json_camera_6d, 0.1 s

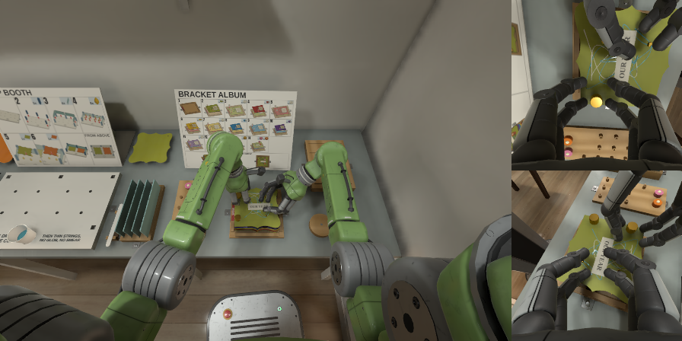R 40 111 765, -67 58 47, -34 -79 51, 20, tips 19 -18 147, 18 18 147, -18 19 147, -18 -18 147. L -44 80 793, 14 54 83, 6 83 -55, 28, tips 18 22 147, 18 -22 146, -18 -22 147, -18 22 146. Base. Head -5 57. Camera 780, 0 -55 -84
{"right": {"position": [0.040, 0.111, 0.765], "rotation": [-0.665, -0.182, -0.724, -0.337, -0.792, 0.509], "gripper": 0.020, "thumb": [0.019, -0.018, 0.147], "index": [0.018, 0.018, 0.147], "middle": [-0.018, 0.019, 0.147], "ring": [-0.018, -0.018, 0.147]}, "left": {"position": [-0.044, 0.080, 0.793], "rotation": [0.989, -0.127, -0.081, 0.061, 0.831, -0.552], "gripper": 0.028, "thumb": [0.018, 0.022, 0.147], "index": [0.018, -0.022, 0.146], "middle": [-0.018, -0.022, 0.147], "ring": [-0.018, 0.022, 0.146]}, "base": [0.000, 0.000, 0.000], "head": [-0.088, 0.994]}

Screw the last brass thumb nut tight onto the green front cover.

{"right": {"position": [0.040, 0.116, 0.769], "rotation": [-0.667, -0.183, -0.723, -0.338, -0.789, 0.512], "gripper": 0.020, "thumb": [0.019, -0.018, 0.147], "index": [0.018, 0.018, 0.146], "middle": [-0.018, 0.020, 0.147], "ring": [-0.018, -0.024, 0.149]}, "left": {"position": [-0.046, 0.072, 0.798], "rotation": [0.844, -0.510, 0.167, 0.523, 0.713, -0.467], "gripper": 0.028, "thumb": [0.018, 0.022, 0.147], "index": [0.018, -0.023, 0.146], "middle": [-0.018, -0.022, 0.146], "ring": [-0.018, 0.022, 0.147]}, "base": [0.000, 0.000, 0.000], "head": [-0.088, 0.994]}
